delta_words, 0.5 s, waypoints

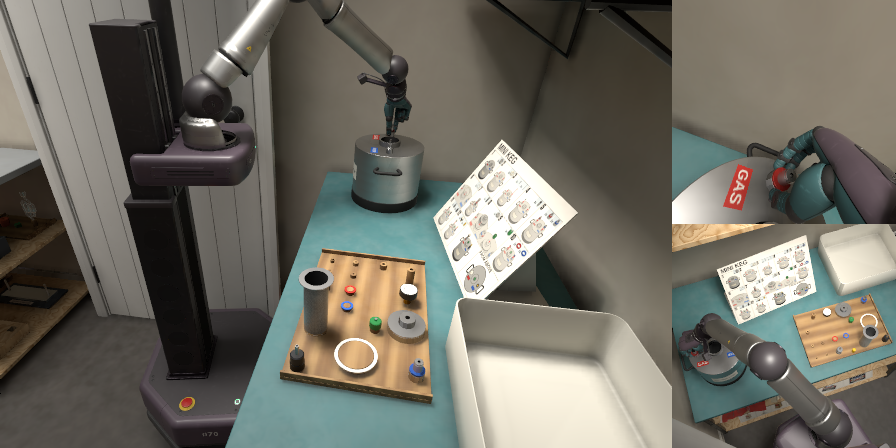R 196 402 1291, -1 100 -1, 35 1 94, 21, tips 14 27 124, 24 63 125, 6 63 125, -10 41 57, -21 40 52. Base. Camera 1394, 2 51 86, 100 -4 0

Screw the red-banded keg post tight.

R left 1 cw 36 close 1t500499500i500502500m500502500r500501500l500499500 B500500500
